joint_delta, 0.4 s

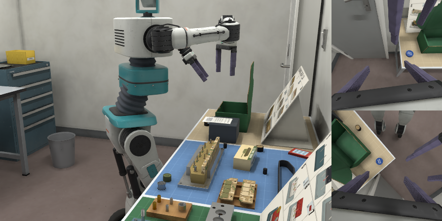R joints 94 3 -83 67 -89 98 -116, 508 22 211, 0 0 -100, 0 100 0, 128. L joints 89 65 -97 132 60 -54 44, 466 162 161, 51 -33 -79, -53 -85 1, 128. Torso joints 378. Base. Camera -460 -1521 483, 36 89 -26, 93 -38 0

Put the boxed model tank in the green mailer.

R499500500500500499500500 L520490478500499510496500 B500500500
